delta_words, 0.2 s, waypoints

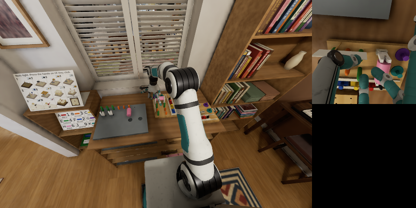R -21 646 661, 0 100 0, 67 0 74, 27, tips 0 -21 146, 111 -36 131, 13 17 147, -13 17 146, -113 -37 129. Base. Head -8 48. Camera 814, 0 74 67, 100 0 0

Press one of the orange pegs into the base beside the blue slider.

R right 2t500499499i502499498m500501500r500500500l499500499 B500506500
